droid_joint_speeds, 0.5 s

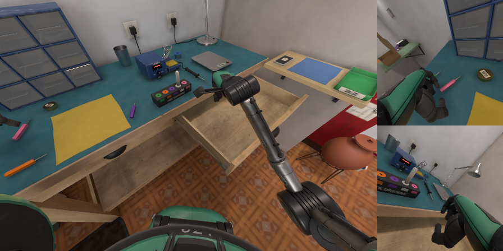R joints 34 14 -31 115 -1 -74 28, 580 -58 947, 41 5 -91, 90 15 42, 16, tips 18 25 107, 17 68 108, 6 43 74, -10 40 66, -21 39 59. L joints 7 34 44 117 2 -107 61, 341 623 953, 25 5 -97, 11 -99 -2, 15, tips 17 -25 106, 18 -69 108, 6 -43 75, -10 -40 66, -22 -39 59. Torso joints 231. Base. Head 5 44. Camera 141 7 1274, 61 6 -79, 9 -100 -1

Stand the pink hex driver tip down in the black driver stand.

[-0.03, 0.00, 0.01, 0.02, -0.02, 0.01, 0.03, 0.84, 0.000, 0.000, 0.000, 0.000, 0.000, 0.000, 0.000, 0.000, 0.000, 0.000, 0.000, 0.000, 0.000, 0.000, 0.000, 0.01, -0.10, 0.16, -0.09, -0.19, 0.09, 0.23, 0.84, 0.000, 0.000, 0.000, 0.000, 0.000, 0.000, 0.000, 0.000, 0.000, 0.000, 0.000, 0.000, 0.000, 0.000, 0.000, 0.000, 0.000, 0.000, 0.000, 0.00, 0.00]
